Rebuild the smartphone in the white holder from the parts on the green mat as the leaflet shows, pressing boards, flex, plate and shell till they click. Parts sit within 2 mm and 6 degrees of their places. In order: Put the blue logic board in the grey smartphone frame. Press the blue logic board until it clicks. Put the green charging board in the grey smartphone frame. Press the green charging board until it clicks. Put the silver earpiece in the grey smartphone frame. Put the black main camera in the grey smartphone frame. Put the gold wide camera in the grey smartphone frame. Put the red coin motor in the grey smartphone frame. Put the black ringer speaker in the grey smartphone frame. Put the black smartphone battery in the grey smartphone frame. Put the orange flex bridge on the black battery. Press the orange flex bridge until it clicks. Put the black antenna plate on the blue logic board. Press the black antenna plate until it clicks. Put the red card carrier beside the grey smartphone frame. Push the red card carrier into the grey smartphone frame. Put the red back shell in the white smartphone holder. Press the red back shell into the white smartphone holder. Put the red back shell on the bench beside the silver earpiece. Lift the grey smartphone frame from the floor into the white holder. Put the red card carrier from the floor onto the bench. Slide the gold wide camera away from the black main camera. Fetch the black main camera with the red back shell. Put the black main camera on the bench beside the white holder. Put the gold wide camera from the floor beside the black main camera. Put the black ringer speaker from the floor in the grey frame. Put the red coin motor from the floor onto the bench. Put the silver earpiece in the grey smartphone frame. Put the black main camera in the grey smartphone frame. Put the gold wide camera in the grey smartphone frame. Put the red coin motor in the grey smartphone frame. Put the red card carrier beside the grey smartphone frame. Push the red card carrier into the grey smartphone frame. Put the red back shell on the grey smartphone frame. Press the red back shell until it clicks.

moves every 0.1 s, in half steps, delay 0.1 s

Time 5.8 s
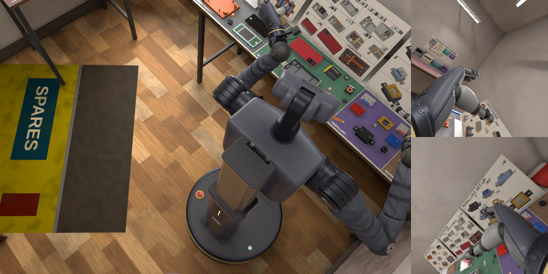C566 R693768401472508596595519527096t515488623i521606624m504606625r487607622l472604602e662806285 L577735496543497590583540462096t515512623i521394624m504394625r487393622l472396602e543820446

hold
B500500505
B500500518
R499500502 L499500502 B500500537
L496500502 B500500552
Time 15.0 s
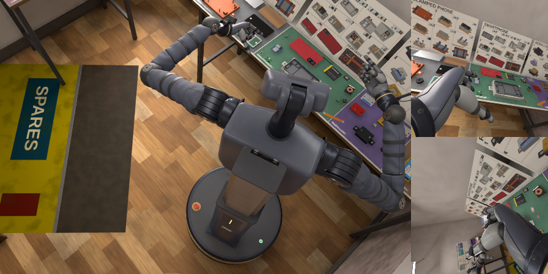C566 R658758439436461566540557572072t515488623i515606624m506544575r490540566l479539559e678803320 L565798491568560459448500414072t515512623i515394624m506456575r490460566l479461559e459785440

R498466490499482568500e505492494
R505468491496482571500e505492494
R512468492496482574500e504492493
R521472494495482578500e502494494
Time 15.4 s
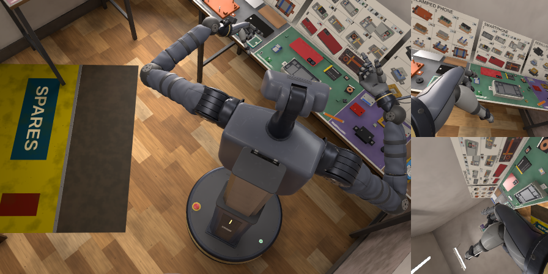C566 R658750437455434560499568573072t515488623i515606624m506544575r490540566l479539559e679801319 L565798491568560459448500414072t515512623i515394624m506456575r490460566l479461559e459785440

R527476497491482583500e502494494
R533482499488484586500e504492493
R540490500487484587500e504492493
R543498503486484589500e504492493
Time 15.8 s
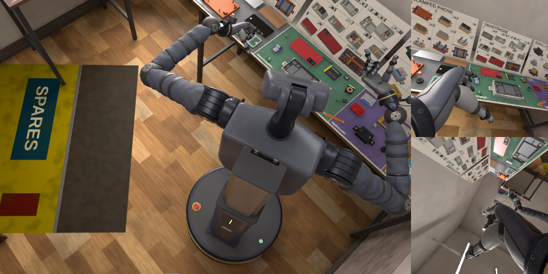C566 R665744436493421561450556566072t515488623i515606624m506544575r490540566l479539559e680799317 L565798491568560459448500414072t515512623i515394624m506456575r490460566l479461559e459785440

R546506506484484590500e504492493
R547514510483486592500e505490494
R547524510482488593500e504490493
R543534511480488595500
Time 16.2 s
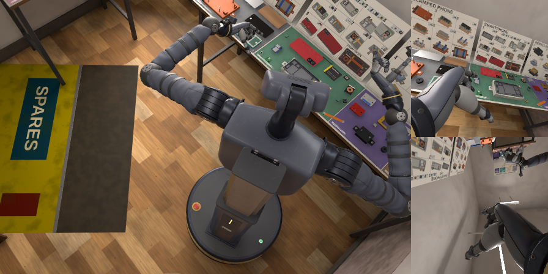C566 R676746438534439572417517554072t515488623i515606624m506544575r490540566l479539559e681797315 L565798491568560459448500414072t515512623i515394624m506456575r490460566l479461559e459785440

R539544510479488593500
R533552511477488592500
R526558510476490594500
R517562507475492592500e505490494
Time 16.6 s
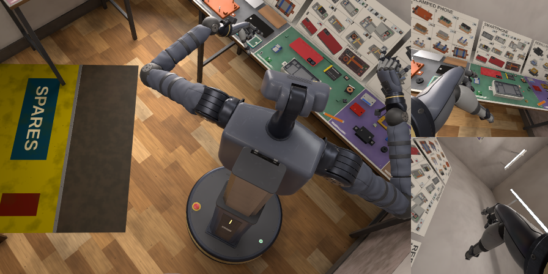C566 R686757441555485582419465548072t515488623i515606624m506544575r490540566l479539559e682794314 L565798491568560459448500414072t515512623i515394624m506456575r490460566l479461559e459785440

R510562504474492589500e502494494
R502566501474492587500e502492494
R498564499473496585500e505486494
R494564498470498583500e507486498
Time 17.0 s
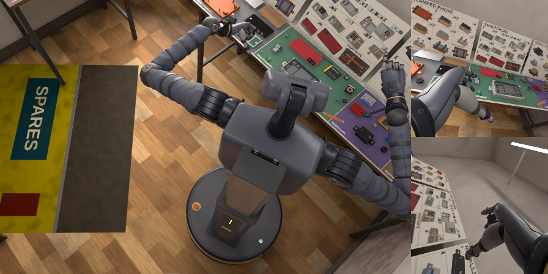C566 R688772442543535583453430554072t515488623i515606624m506544575r490540566l479539559e683792312 L565798491568560459448500414072t515512623i515394624m506456575r490460566l479461559e459785440

R490560494468498579500e507486498
R484556491468498576500e507486498
R478550486469500571500
R472544483470500567500
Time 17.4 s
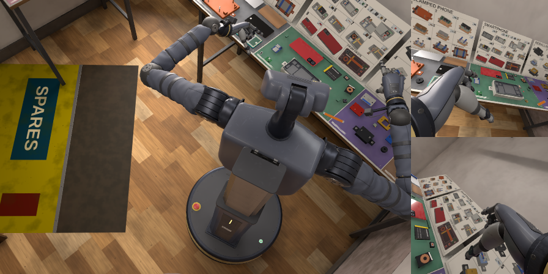C566 R685787441509570571496429570072t515488623i515606624m506544575r490540566l479539559e684789312 L565798491568560459448500414072t515512623i515394624m506456575r490460566l479461559e459785440

R471538482470500564500
R468528482471498560500
R466522481474498554500
R468518479475498550500
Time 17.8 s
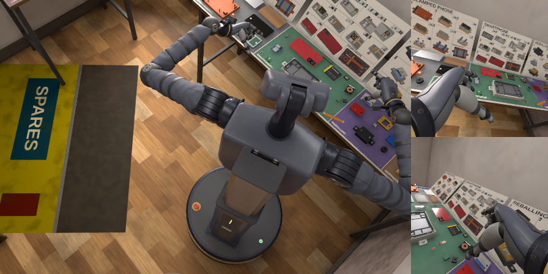C566 R677796436472579554525451584072t515488623i515606624m506544575r490540566l479539559e686786311 L565798491568560459448500414072t515512623i515394624m506456575r490460566l479461559e459785440

R470512479476498545500
R473508482478498540500
R475504483482498535500
R476502484484498531500e504490498
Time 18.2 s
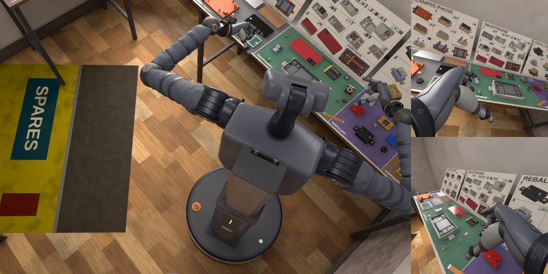C566 R669799431445573540537477590072t515488623i515606624m506544575r490540566l479539559e686785311 L565798491568560459448500414072t515512623i515394624m506456575r490460566l479461559e459785440

R481500486485498526500 L500500500
R485500490489500522500
R488500492491500516500
R490498494494498510500
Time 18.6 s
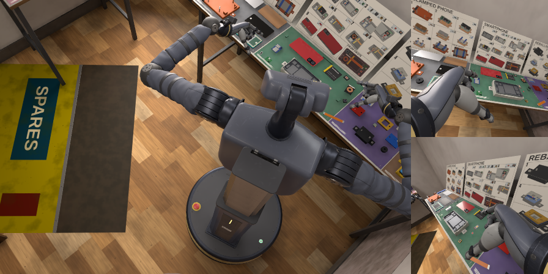C566 R664799428431564533539495592072t515488623i515606624m506544575r490540566l479539559e687784311 L565798491568560459448500414072t515512623i515394624m506456575r490460566l479461559e459785440

R494498495496498507500
hold
hold
hold
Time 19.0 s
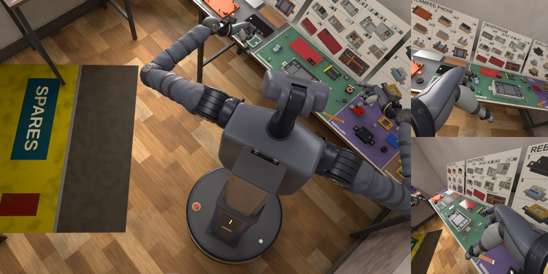C566 R663798427427561530538500592072t515488623i515606624m506544575r490540566l479539559e687784311 L565798491568560459448500414072t515512623i515394624m506456575r490460566l479461559e459785440

B500500504
B500500515
B500500533
R497500503 L497500500 B500500549
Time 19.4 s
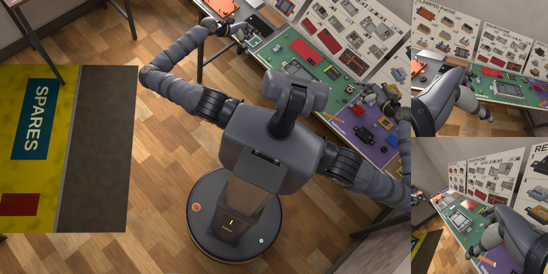C566 R661798430426561528536500593072t515488623i515606624m506544575r490540566l479539559e687784313 L561798491569560460451500413072t515512623i515394624m506456575r490460566l479461559e457785438

L494500500 B500500561
R496500502 B500500566
B500500565
L500500500 B500500557
